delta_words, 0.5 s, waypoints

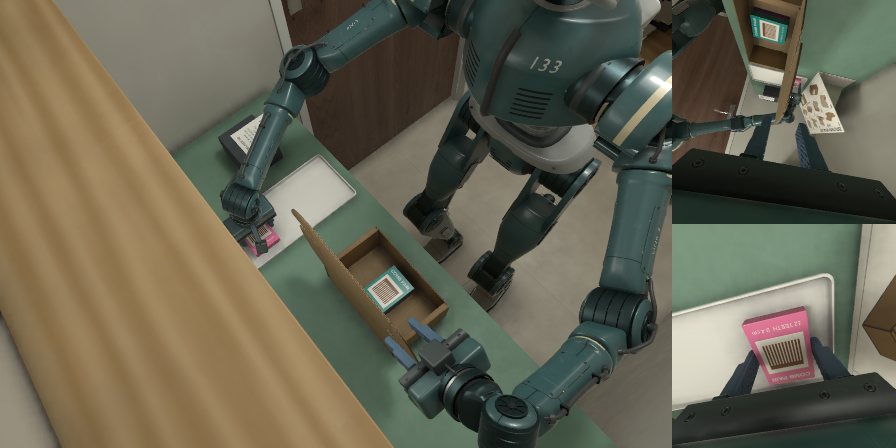R -303 1040 494, -11 99 13, -79 -1 -62, 70. L 26 730 164, -50 57 65, -79 -1 -61, 35. Base. Camera 1060, -9 90 44, 99 10 0

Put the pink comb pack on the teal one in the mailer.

R right 7 up 39 away 6 ccw 2 close 3 L right 0 B500500500
